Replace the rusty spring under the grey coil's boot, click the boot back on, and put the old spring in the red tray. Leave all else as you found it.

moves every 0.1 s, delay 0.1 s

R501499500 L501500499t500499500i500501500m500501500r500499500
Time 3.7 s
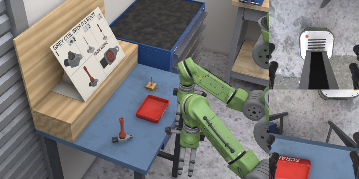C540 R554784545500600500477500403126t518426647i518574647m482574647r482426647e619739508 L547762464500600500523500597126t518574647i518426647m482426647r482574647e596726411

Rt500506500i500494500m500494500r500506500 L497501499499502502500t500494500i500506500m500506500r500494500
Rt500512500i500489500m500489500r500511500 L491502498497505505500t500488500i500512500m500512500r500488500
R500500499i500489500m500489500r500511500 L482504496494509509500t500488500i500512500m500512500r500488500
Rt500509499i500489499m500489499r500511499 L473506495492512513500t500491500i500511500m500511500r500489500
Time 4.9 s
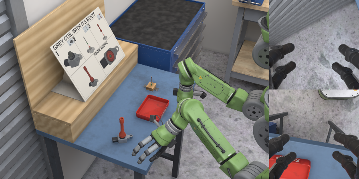C540 R553784545500600500477500403068t518454647i518537647m482537647r482463647e619739508 L501760467428568483553569550069t518546647i518461647m482461647r482539647e591737419

Rt500509500i500488500m500488500r500512500 L461477528484524525500t500491500i500503500m500503500r500497500
Rt500510500i500489500m500489500r500511500 L465475532483525525500t500500499i500502500m500502500r500498500
Rt500512500i500494500m500494500r500506500 L470474535483525525500t500501500i500504500m500504500r500496500
Rt500512500i500496500m500496500r500504500 L475474538482524524500t500497500i500501500m500501500r500499500
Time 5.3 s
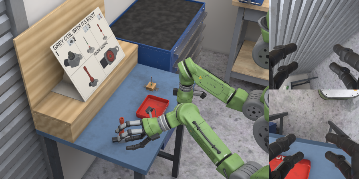C540 R553784545500600500477500403046t518464647i518526647m482526647r482474647e619739508 L487750479408540496539590518061t518541647i518463647m482463647r482537647e589740421

L480476540482524524500t500497500i500502499m500502499r500498499
Rt500500499i500496499m500496499r500504499 L484478541482524523500
Rt500502500i500499500m500499500r500501500 L490482542481524523500t500498500i500499500m500499500r500501500
Rt500502500i500498500m500498500r500502500 L494487542480524522500i500501500m500501500r500499500
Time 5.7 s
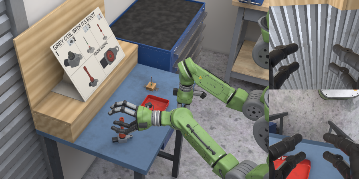C540 R553784545500600500477500403034t518472646i518522646m482522646r482478646e619739508 L478739500403507525502598481057t518538647i518465646m482465646r482535646e586742424

Ri500499500m500499500r500501500 L498492541479524521500
Ri500501500m500501500r500499500 L501496539479523520500t500499500i500499500m500499500r500501500
Rt500502500i500501500m500501500r500499500 L505504536479523519500t500499500i500499500m500499500r500501500
Rt500502500 L506510533478523518500
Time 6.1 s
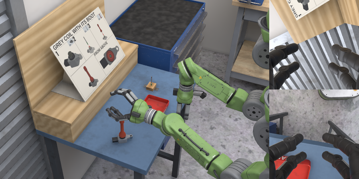C540 R553784545500600500477500403031t518475647i518522647m482522647r482478647e619739508 L478737516414493551470587460055t518536647i518465646m482465646r482535646e583743426

L507517528477523517500
R500499499 L508523524476523516500
R496498497501501501500 L509531517475523515500
R490496495501501502500 L509536509475523513500e485490503
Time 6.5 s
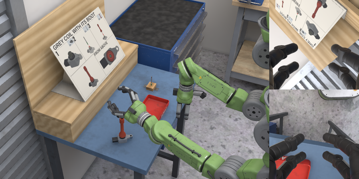C540 R553783545500600500477500403030t518477647i518523647m482523647r482477647e618739508 L482747530440498580433555451055t518536647i518465646m482465646r482535646e577741428

R481494492501502503500 L509544500474522511500e484490501
R472492489502504505500 L509548492473522510500e483491501
R464491486503505507500 L508552483473522508500e482493500
R457488484504505508500 L506550476474520506500e481492499
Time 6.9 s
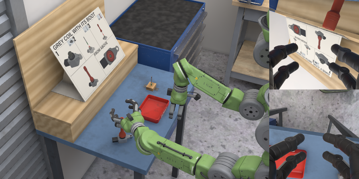C540 R541781541493600504472502404030t518477647i518523647m482523647r482477647e613740510 L486768528466523591412525460055t518536647i518465646m482465646r482535646e571738429

R453487483503506509500 L505546474477518504500
R451486482503506509500 L504538475481515503500
R451486482503506509500 L504528480486510502500
R451486482503506510500 L503519486490506501500
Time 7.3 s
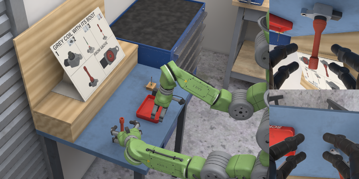C540 R520775534483598510464503407030t518477647i518523647m482523647r482477647e601741512 L488785518483546587404511475055t518536647i518465646m482465646r482535646e565736428

R452486482503506510500 L502509492494504500500
R454487483502506510500
R460489485502505509500
R468491488502504507500
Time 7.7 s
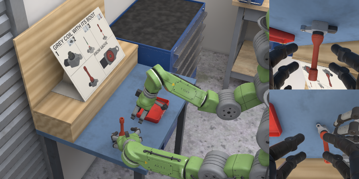C540 R502771529473595515456502410030t518477647i518523647m482523647r482477647e591741512 L488788516486551585403510478055t518536647i518465646m482465646r482535646e564736428

R477493492501503505500
R486495495500501504500
R493497497500500503500
hold
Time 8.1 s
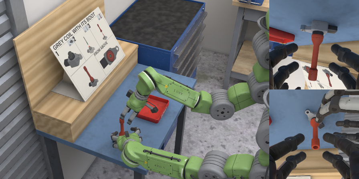C540 R492768525467593518453500412030t518477647i518523647m482523647r482477647e584739510 L488788516486551585403510478055t518536647i518465646m482465646r482535646e564736428

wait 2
R501499500
hold
R502498500 L501499499
L502498499
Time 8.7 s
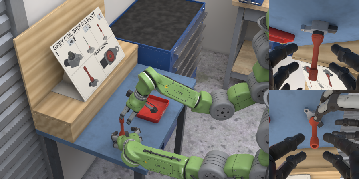C540 R492768525467593517453500412030t518477647i518523647m482523647r482477647e584740510 L488788516486551585403510478055t518536647i518465646m482465646r482535646e564736428

hold
hold
L501500500
R500500500 L500501501
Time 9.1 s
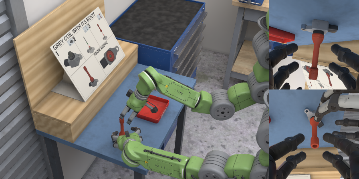C540 R492768526467593517453500412030t518477647i518523647m482523647r482477647e584740510 L489788516486551585403510478055t518536647i518465646m482465646r482535646e564736428

R497502501 L499503504
R493505504 L498505510
R487509507 L495509517500499501500
R484512508500499500500 L493514522
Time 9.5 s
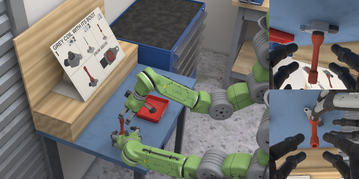C540 R489770527467593518453500412030t518477647i518523647m482523647r482477647e582739511 L487790520485551585403510478055t518536647i518465646m482465646r482535646e561736431

R484515507 L493515523500499500500
R486516506 L494514520
R491515505 L497512514500499500500
R495513503 L499509508
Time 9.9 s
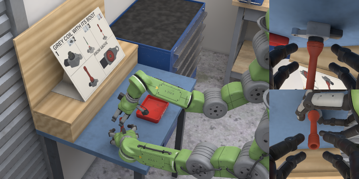C540 R483777530468593517454500411030t518477647i518523647m482523647r482477647e578739512 L485796528485550585403510477055t518536647i518465646m482465646r482535646e556735436

R498509501 L500505503
R499506500 L501502501
R500503500
hold
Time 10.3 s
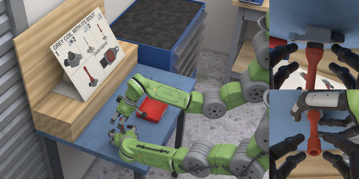C540 R481781531467593517454500411030t518477647i518523647m482523647r482477647e577740513 L484798530484550585403510476055t518536647i518465646m482465646r482535646e553734439

hold
Ri500499500m500499500r500501500
R500500499t500506500i500494500m500494500r500506500 L501499499
R499500499t500505500i500495500m500495500r500505500
Rt500505500i500495500m500495500r500505500
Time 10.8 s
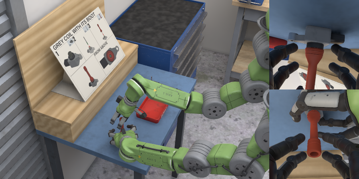C540 R481781531467593517454500411022t518481647i518519647m482519647r482481647e577740513 L484799530484550585403510476055t518536647i518465646m482465646r482535646e553734439

Rt500505500i500495500m500495500r500505500
R501500500t500505500i500495500m500495500r500505500
Rt500505500i500495500m500495500r500505500
Rt500505500i500495500m500495500r500505500
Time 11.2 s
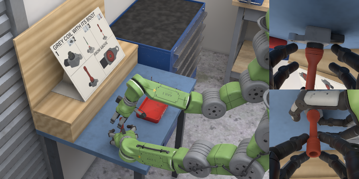C540 R481781531467593517454500411013t518486647i518515647m482515647r482485647e577740513 L484799530484550585403510476055t518536647i518465646m482465646r482535646e553734439

Rt500499500i500495500m500495500r500505500
Rt500499500i500500499m500495500r500505500
Ri500500499m500495500r500505500
Rm500495500r500505500
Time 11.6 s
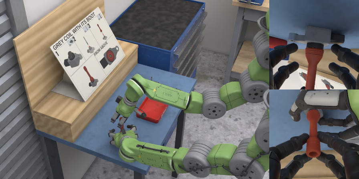C540 R481781531467593517454500411012t518485647i518514647m482508647r482492647e577740513 L484799530484550585403510476055t518536647i518465646m482465646r482535646e553734439

Rt500507497i500490496m500492496r500508496
Rt500519492i500473488m500477487r500523487
Rt500528485i500461476m500465475r500535475
Rt500529483i500459473m500463472r500537472
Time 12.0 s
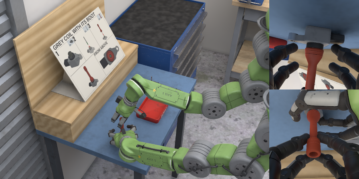C540 R481781531467593517454500411008t518488646i518511646m482505646r482495646e577740513 L484799530484550585403510476055t518536647i518465646m482465646r482535646e553734439

hold
hold
Rm500464473r500536473
hold
R502498499
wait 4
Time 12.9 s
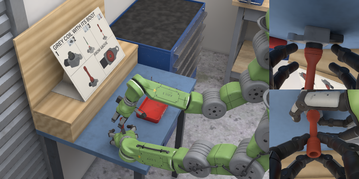C540 R481781531467593517454500411006t518488646i518511646m482505645r482495645e577740513 L484799530484550585403510476055t518536647i518465646m482465646r482535646e553734439

R501498499 L501500499
R501497499 L501501499
R501496499 L501502499
R501494499 L502502499
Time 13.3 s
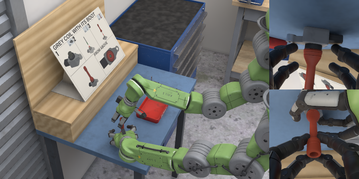C540 R481781531467593517454500411006t518488646i518511646m482505645r482495645e577740513 L484799530484550585403510476055t518536647i518465646m482465646r482535646e553734439

R500491499 L502503499
R500489499 L503504499
R500486499
R501485499
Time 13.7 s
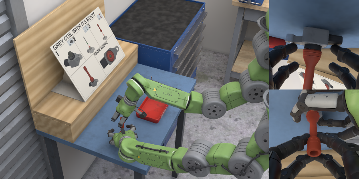C540 R481780531467593517454500411006t519488646i518511646m482505645r482495645e577739513 L483799530484550585403510476055t518535647i518464646m482465646r482535646e553734439

R502486499
R501480499 L502501499i500500501
R501472499 L502499499
R501467500 L502497499
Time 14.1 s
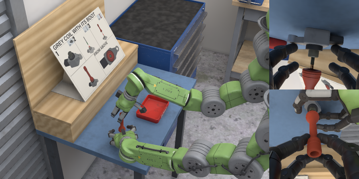C540 R481772531466593517454500411006t518488646i518511646m482505645r482495645e575737513 L484799530484550585403510476055t518535647i518465646m482465646r482535646e553734439

R501470500 L502497499t501500500
R502477499i500459471
R502486499
R501493499
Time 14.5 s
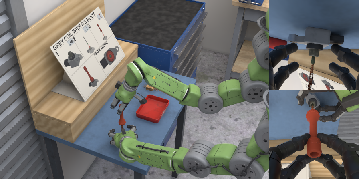C540 R481759531467593517454500411006t518488646i518511646m482505645r482495645e572733513 L484799530484551585403510476055t519535647i518464647m482465646r482535646e553734439

Lt499500500
hold
hold
R499499507
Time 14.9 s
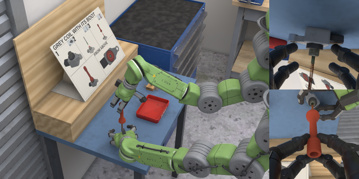C540 R481759531467593517454500411006t518488646i518511646m482505645r482495645e572732513 L484799530484551585403510476055t518535647i518464647m482465646r482535646e553734439

R497500514500500501500 L501498500
R494504522 L501499501
R492512527500500501500 L501499502
R492522525 L501500502
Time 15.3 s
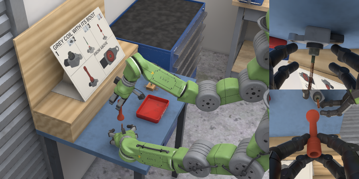C540 R478761539466593517454499411006t518488646i518511646m482505645r482495645e570732517 L484799530484550585403510476055t518535647i518464647m482465646r482535646e553734439

R494531521 L500499501
R496538517501500501500
R497541514
R498539511
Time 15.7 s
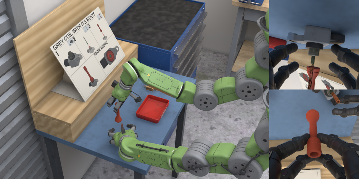C540 R476774547466593517454500411006t518488646i518511646m482505645r482495645e570734519 L484799531484551585403510476055t518535647i518464647m482465646r482535646e553734440

R499534508
R500526505
R500517502
R500510500
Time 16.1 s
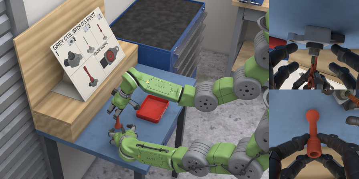C540 R475788550466592517454500411006t518488646i518511646m482505645r482495645e571737520 L484799531484551585403510476055t518535647i518464647m482465646r482535646e553734440

R501505499t500521489i500467480m500471481r500529481
Rt500507497i500488495m500489495r500511495
Rt500499500i500501500m500501500r500499500
Rt500499500m500501500r500499500
Rt500499500i500502500m500501500r500499500
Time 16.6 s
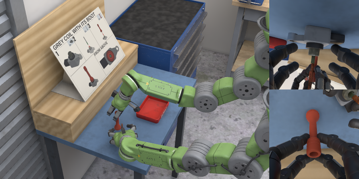C540 R475790550465592517454500411009t518487646i518512647m482506646r482494646e571738520 L484799531484550585403510476055t518535647i518464647m482465646r482535646e553734440

R501500499t500498500i500502500m500501500r500499500
Rt500495500i500505500m500507500r500493500
Rt500491500i500507500m500512500r500488500
Rt500494500
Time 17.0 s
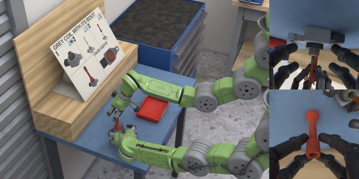C540 R475790550466592517454500411017t518483646i518516647m482510646r482490646e571738520 L484799531484551585403510476055t518535647i518464647m482465646r482535646e553734440

Rt500498500m500508501r500492501
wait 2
Rt500501500m500501500r500499500
R502498499t500498500i500502500m500503500r500497500
R503493498m500503500r500497500
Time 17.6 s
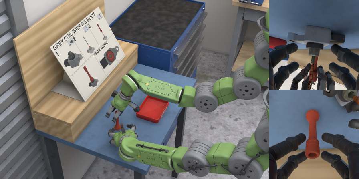C540 R475790550465592517454500411025t518479646i518521647m482520647r482480647e571738520 L484799531484551585403510476055t518535647i518464647m482465646r482535646e553734440

R505488497
R508480495
R510475493
R511476486
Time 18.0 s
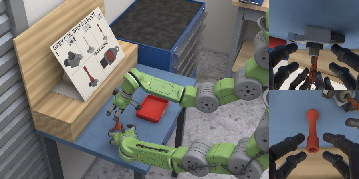C540 R476785549465592518454500411029t518477646i518522647m482523647r482477647e573738520 L484799531484551585403510476055t518535647i518464647m482465646r482535646e553734440

R511481478t500503500i500496500m500497500r500503500
R511489469500500499500t500501500i500497499m500498499r500502499
R510496464t500501500m500498499r500502499
R507503468i500499500m500499500r500501500
